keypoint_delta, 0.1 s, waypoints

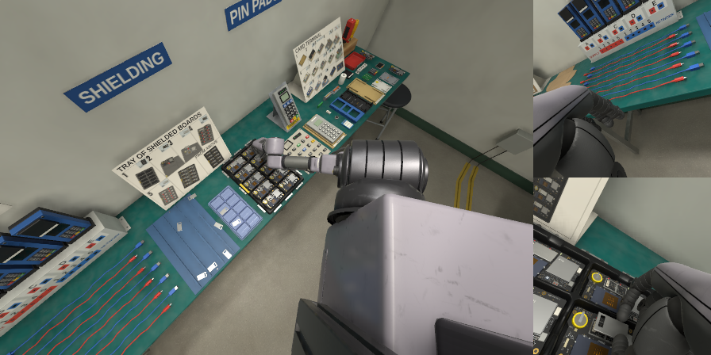R -39 882 527, -2 100 -2, -58 1 82, 6, tips 15 31 109, 22 59 110, 5 45 65, -12 42 58, -28 39 53. L -222 706 -375, 0 100 0, 97 0 -24, 96, tips 15 12 123, 26 -105 124, 5 -106 125, -16 -106 122, -40 -102 103. Base. Head -76 66. Camera 900, 0 91 41, 100 0 0

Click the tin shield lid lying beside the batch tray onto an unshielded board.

R500501500497501505504501495t501504498i500496498m500500500r500499500l500499501 L500500500 B500500500 E504500
